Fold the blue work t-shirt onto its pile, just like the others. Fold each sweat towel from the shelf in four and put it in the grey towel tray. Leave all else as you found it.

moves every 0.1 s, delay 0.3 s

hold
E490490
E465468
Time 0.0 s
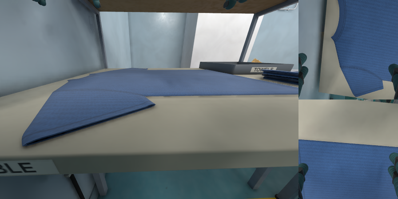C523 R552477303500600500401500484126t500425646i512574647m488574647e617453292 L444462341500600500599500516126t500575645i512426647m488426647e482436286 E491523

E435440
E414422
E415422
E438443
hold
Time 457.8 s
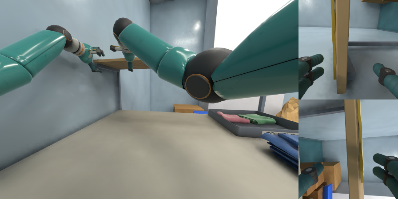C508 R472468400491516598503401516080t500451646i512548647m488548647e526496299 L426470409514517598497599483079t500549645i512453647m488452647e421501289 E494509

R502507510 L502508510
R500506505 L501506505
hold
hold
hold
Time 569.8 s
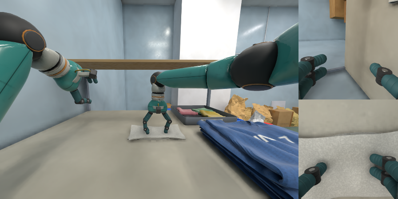C509 R506554362498600500400498497066t500458645i512541646m488541646e555492304 L440507351499544590501590456069t500544645i512458647m488457647e430542257 E494509

R500503500
Rt500500501i500498500m500499500
Rt500494502i500504501m500504501
Rt500491502i500507501m500507501
Rt500490501i500508501m500508501
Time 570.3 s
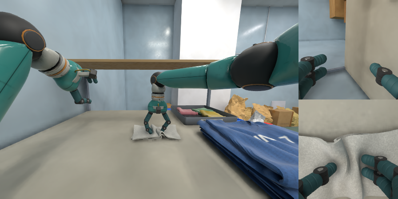C509 R506554362498600500400498497038t500473644i512528645m488528645e555492304 L440507350499544590501590456069t500544645i512458647m488457647e430542257 E494509

Rt500490501i500508501m500507501
Rt500492501i500506501m500506501
Rt500493501i500505501
R501504499t500497501i500502500m500502500
Rt500506500i500495500m500495500
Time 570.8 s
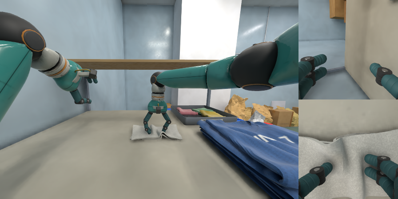C509 R506554362498600500400498497055t500464645i512536647m488536647e555492304 L440507350499544590501590456069t500544645i512458647m488457647e430542257 E494509

Rt500513498i500490498m500490498
Rt500517497i500487498m500486498
Rt500516497i500487498m500487498
R500503500i500491499m500491499
R500503500t500504500i500494500
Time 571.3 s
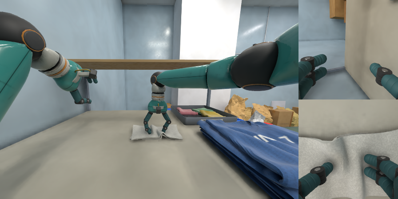C509 R506554362498600500400498497039t500473644i512529645m488529645e555492304 L440507350499544590501590456069t500544645i512458647m488457647e430542257 E494509

Rt500501501m500497501
Rt500499501i500499501m500499501
R500504500t500498501m500500501
Rt500498501i500500501
Rt500497502i500501501m500501501
R501504500t500496502i500502501m500502501
Ri500502501
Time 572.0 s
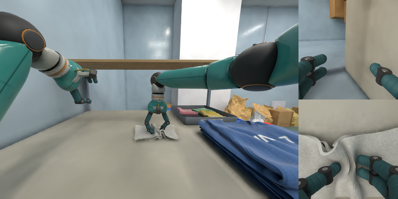C509 R506554362498600500400498497024t500480644i512521645m488521646e555492304 L440507350499544590501590456069t500544645i512458647m488457647e430542257 E494509

Rt500498501i500500501m500500501
Rt500502500i500498500m500498500
R501504500t500508498i500494499m500494499
Rt500513496i500490497m500490497
hold
R501503499t500510497i500491498m500492498
R501503499i500491498
Rt500508497m500493498
Rt500509497i500491498m500493498
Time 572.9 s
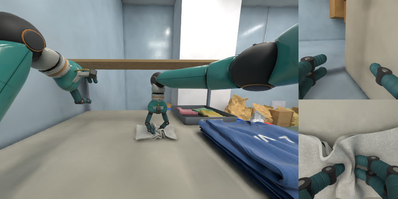C509 R506554362498600500400498497012t500487643i512517645m488515644e555492304 L440507350499544590501590456069t500544645i512458647m488457647e430542257 E494509

R501504500
Ri500491498
Ri500490497m500493498
R501505499
Rt500509496
R501504499m500493498
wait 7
Rt500508497i500491498m500494498
Rt500503500i500495500m500498500
R501503500t500494502i500502501m500505501
Rt500492502i500504501m500507501
Rt500492502i500504501m500507502
Rt500492501i500504501m500506501
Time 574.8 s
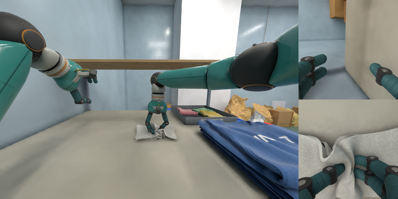C509 R506554362498600500400498497013t500485644i512517646m488515645e555492304 L440507350499544590501590456069t500544645i512458647m488457647e430542257 E494509

Rt500490501i500506501m500508501
Rt500490501i500507501m500508501
Rt500492502m500507501
R500503499t500494502i500505501m500505501
Rt500492502i500507501m500507501
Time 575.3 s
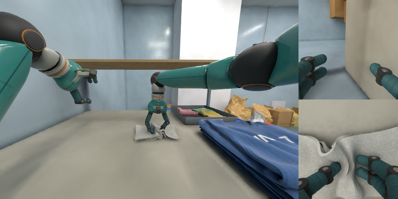C509 R506554362498600500400498497029t500476645i512522646m488523646e555492304 L440507350499544590501590456069t500544645i512458647m488457647e430542257 E494509

R501504499
Rt500490500i500508500m500508500
hold
R501504500t500490500i500508500m500508500
hold
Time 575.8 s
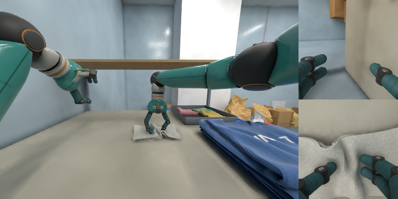C509 R506554362498600500400498497040t500471646i512528647m488528647e555492304 L440507350499544590501590456069t500544645i512458647m488457647e430542257 E494509

Rt500492500i500508500m500507500
Rt500496500i500503500m500503500
Rt500505500i500495500m500496500
Rt500513499i500489499m500489499
Rt500518497i500485498m500485498
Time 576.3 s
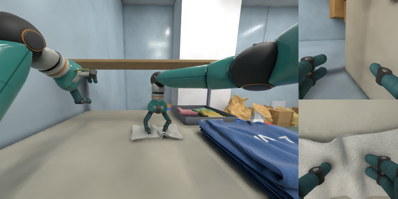C509 R506554362498600500400498497058t500462645i512537646m488537646e555492304 L440507350499544590501590456069t500544645i512458647m488457647e430542257 E494509

Rt500515497
Ri500492499
Rt500502500i500496500m500496500
Rt500499502i500498501m500499501
Rt500498502i500500501
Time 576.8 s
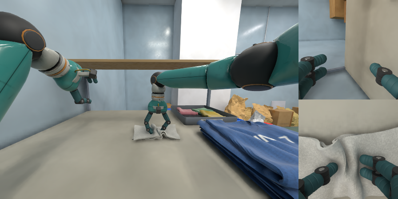C509 R506554362498600500400498497028t500478643i512523645m488523645e555492304 L440507350499544590501590456069t500544645i512458647m488457647e430542257 E494509

Rt500498502
Rm500500501
hold
Rt500497501i500501501m500502501
Rt500492501i500506501m500506501
Rt500487501i500511501m500511501
Rt500487501i500513501m500512501
Rt500488501i500512500m500511500
Rt500490501i500509500m500509500
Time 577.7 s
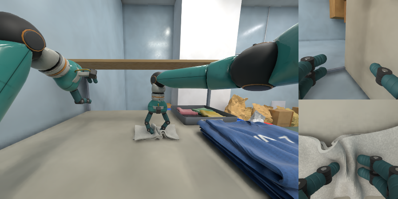C509 R506554362498600500400498497034t500474644i512525646m488525646e555492304 L440507350499544590501590456069t500544645i512458647m488457647e430542257 E494509

Rt500492501i500507500m500507500
Rt500494501i500505501m500505501
Rt500493501i500505501m500506501
hold
Rt500493500i500504500m500505500
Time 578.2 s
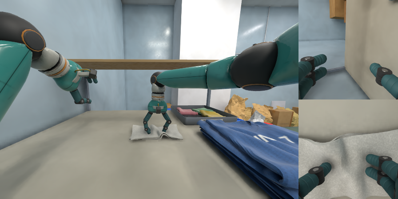C509 R506554362498600500400498497057t500463645i512538646m488537647e555492304 L440507350499544590501590456069t500544645i512458647m488457647e430542257 E494509

R500503499t500494500
Rt500493500i500504500m500505500
R501502499i500504500
Rt500494500i500505500m500505499
hold
R500503500t500494500i500505500m500505500
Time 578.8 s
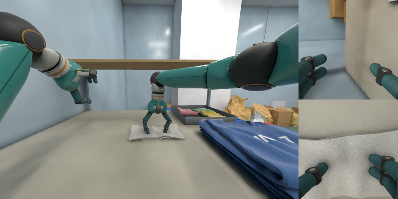C509 R506554362498600500400498497068t500457645i512541647m488542647e555492304 L440507350499544590501590456069t500544645i512458647m488457647e430542257 E494509

hold
Rt500494500i500505500m500505500
hold
R501502500t500493500i500506500m500505500
hold
